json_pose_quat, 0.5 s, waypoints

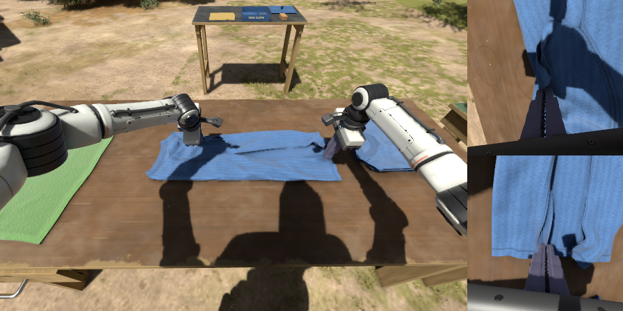R 620 -340 836, 14 0 -99, 99 2 14, 2. L 704 131 838, 50 1 -87, -87 -2 -50, 3. Base. Head 0 49. Camera 148 0 1366, 66 0 -75, 0 -100 0
{"right": {"position": [0.620, -0.340, 0.836], "rotation": [0.051, 0.697, 0.714, 0.049], "gripper": 0.002}, "left": {"position": [0.704, 0.131, 0.838], "rotation": [0.183, -0.690, 0.676, -0.182], "gripper": 0.003}, "base": [0.000, 0.000, 0.000], "head": [0.000, 0.850]}

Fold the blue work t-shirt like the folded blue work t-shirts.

{"right": {"position": [0.616, -0.340, 0.843], "rotation": [0.048, 0.701, 0.710, 0.046], "gripper": 0.000}, "left": {"position": [0.696, 0.131, 0.857], "rotation": [0.177, -0.691, 0.678, -0.176], "gripper": 0.001}}
